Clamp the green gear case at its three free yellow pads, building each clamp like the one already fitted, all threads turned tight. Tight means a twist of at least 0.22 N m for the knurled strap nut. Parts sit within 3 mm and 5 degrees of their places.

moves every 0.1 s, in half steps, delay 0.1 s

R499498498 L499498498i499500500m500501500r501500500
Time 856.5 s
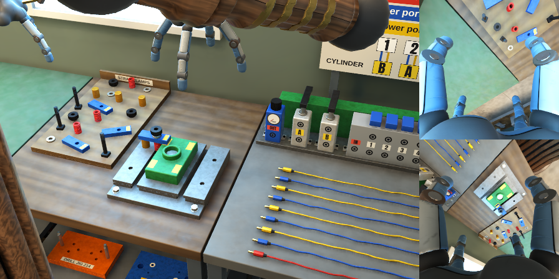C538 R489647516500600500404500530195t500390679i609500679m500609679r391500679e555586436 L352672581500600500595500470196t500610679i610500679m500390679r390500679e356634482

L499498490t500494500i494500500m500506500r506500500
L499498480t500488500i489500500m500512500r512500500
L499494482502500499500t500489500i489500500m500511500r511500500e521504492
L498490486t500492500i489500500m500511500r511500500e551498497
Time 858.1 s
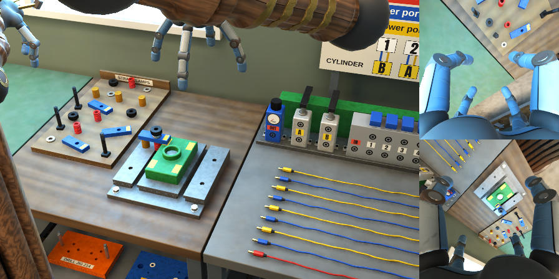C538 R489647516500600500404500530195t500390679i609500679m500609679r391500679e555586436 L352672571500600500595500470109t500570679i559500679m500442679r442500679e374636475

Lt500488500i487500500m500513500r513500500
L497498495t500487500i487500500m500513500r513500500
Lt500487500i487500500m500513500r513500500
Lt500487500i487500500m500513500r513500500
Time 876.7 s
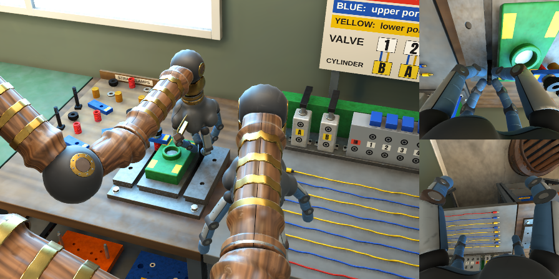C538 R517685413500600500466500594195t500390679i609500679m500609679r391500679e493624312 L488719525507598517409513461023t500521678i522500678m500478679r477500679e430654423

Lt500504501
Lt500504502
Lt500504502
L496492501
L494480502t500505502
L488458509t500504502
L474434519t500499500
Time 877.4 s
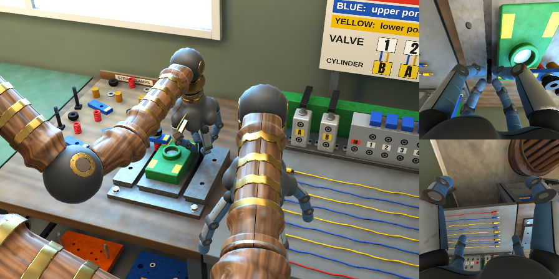C538 R517685413500600500466500594195t500390679i609500679m500609679r391500679e493624312 L487717525507598517409513461027t500524679i523500679m500478679r477500679e431654422

L455434535498498501500e524484514
L435454550498496501500e524490527
L421476560496494501500
L414492564496492501500
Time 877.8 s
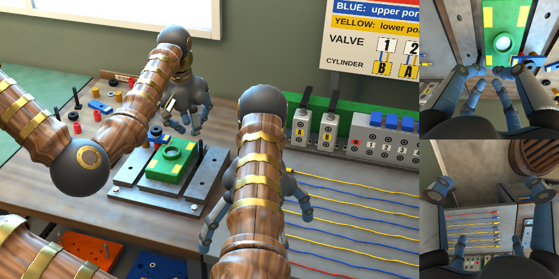C538 R517685413500600500466500594195t500390679i609500679m500609679r391500679e493624312 L478705532507598517409513460027t500524679i523500679m500478679r477500679e434652425

L414502566496492501500
L412504565495492503500e513510557
L412504565495492503500e514506560
L414504564496492501500e511508563
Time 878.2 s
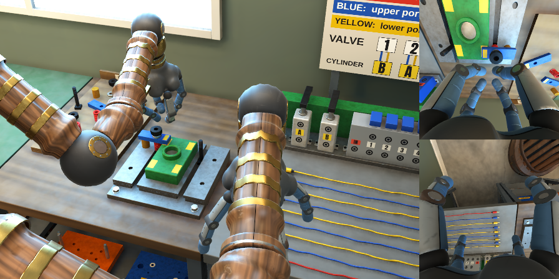C538 R517685413500600500466500594195t500390679i609500679m500609679r391500679e493624312 L460704546505599514412511454027t500523679i523500679m500478679r477500679e436654436

L414504564496490501500e508510568
L414504564495490503500e507508573
L414504566495492503500e504506578
L414504564496492501500e502506578
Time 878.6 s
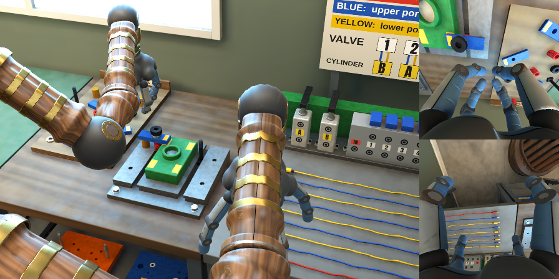C538 R517685413500600500466500594195t500390679i609500679m500609679r391500679e493624312 L441705559503599510415508448027t500523679i523500679m500478679r477500679e438656451

L414504564496490501500e499504581
L414504564496490501500e495502584
L414502564496490501500e498496585
L413502562496490501500e513474588
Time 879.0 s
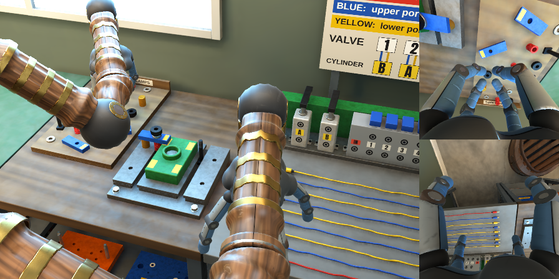C538 R517685413500600500466500594195t500390679i609500679m500609679r391500679e493624312 L422706573501600506419505442027t500523679i523500679m500478679r477500679e437657469

L415502562496492501500e509470589
L416504564496492501500e491484589
L413504562498492501500e478494589
L413504562498494501500e473494584
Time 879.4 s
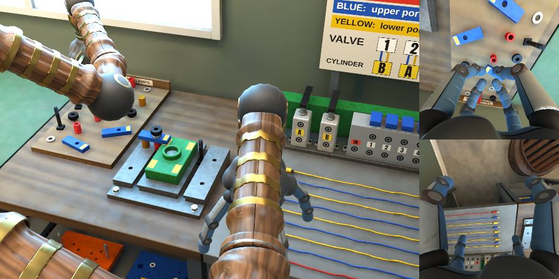C538 R517685413500600500466500594195t500390679i609500679m500609679r391500679e493624312 L404707587501600502423502437027t500523679i523500679m500478679r477500679e437653489

L422504558499494502500e471494576
L434506549
L451506534500496500500
L468508519
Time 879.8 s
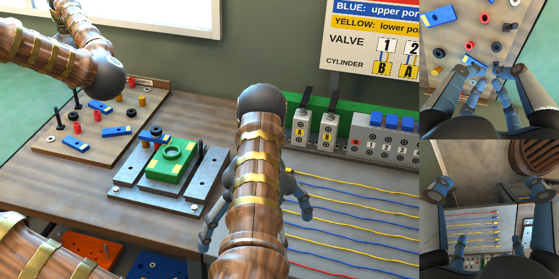C538 R517685414500600500466500594195t500390679i609500679m500609679r391500679e493624312 L387709600500600499425500433027t500523679i522500679m500478679r477500679e430652507

L484506508
hold
hold
hold
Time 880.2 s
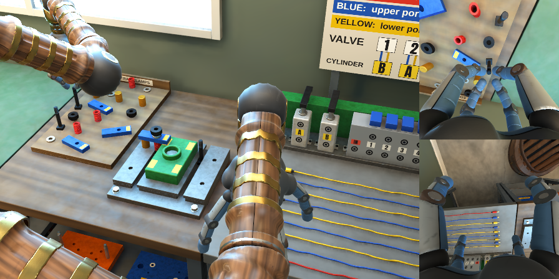C538 R517685414500600500466500594195t500390679i609500679m500609679r391500679e493624312 L382710603500600499426500432027t500523679i522500679m500478679r477500679e428652511

hold
hold
hold
L501498498
L501498496
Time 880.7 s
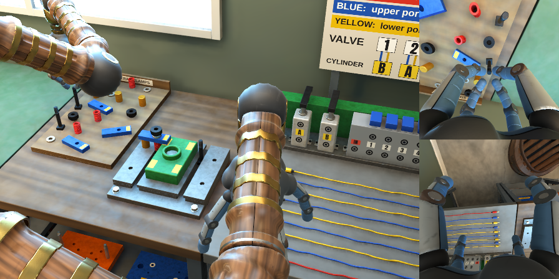C538 R517685414500600500466500594195t500390679i609500679m500609679r391500679e493624312 L382710603500600499426500432027t500523679i522500679m500478679r477500679e428652511

hold
hold
hold
L497506497
L495516497
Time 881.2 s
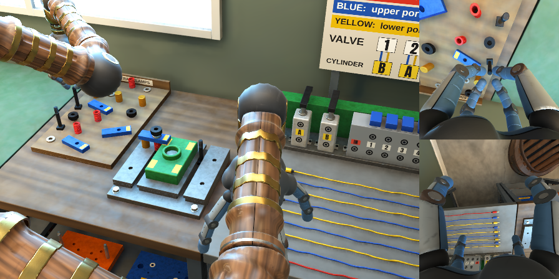C538 R517685414500600500466500594195t500390679i609500679m500609679r391500679e493624312 L382710602500600499426500432027t500523679i522500679m500478679r477500679e428652510

L495526497502498499500
L497530497
L497522497
L498512499e501500498
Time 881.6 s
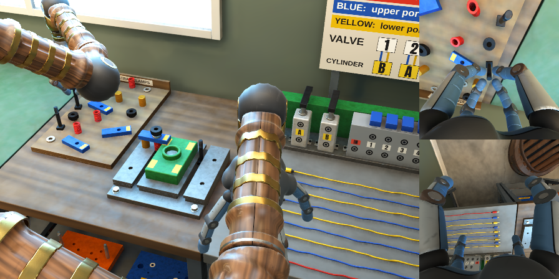C538 R517685414500600500466500594195t500390679i609500679m500609679r391500679e493624312 L382716602500600500427500432027t500523679i522500679m500478679r477500679e427654509

L499504498e504496499
Le504498499
hold
hold
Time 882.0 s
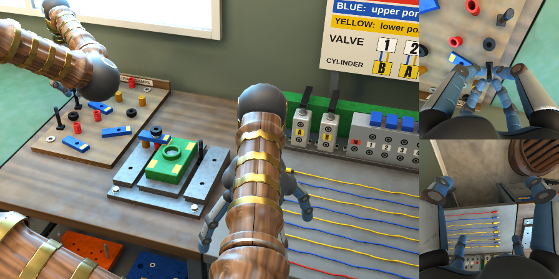C538 R517685414500600500466500594195t500390679i609500679m500609679r391500679e493624312 L382717602500600500427500432027t500523679i522500679m500478679r477500679e427654509

Lt500496500i497500500m500503500r504500500
Lt500494500i494500500m500505500r506500500
Lt500494500m500505500r506500500
Lt500494500i494500500m500505500r506500500
Lt500494499i494500499m500505499r506500499
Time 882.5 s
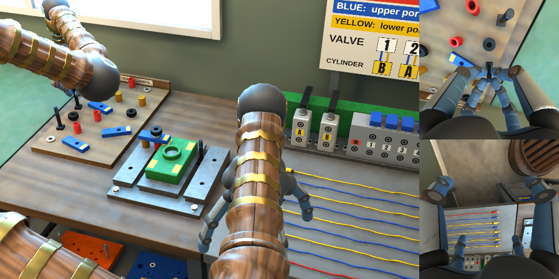C538 R517685414500600500466500594195t500390679i609500679m500609679r391500679e493624312 L382717602500600500427500432017t500518679i518500679m500481679r482500680e427654509

Lt500494499i494500499m500506499r507500499
Lt500494499i494500499m500505500r506500499
Lt500495497i492500495m500507496r508500495
Lt500486491i479500486m500520487r521500486
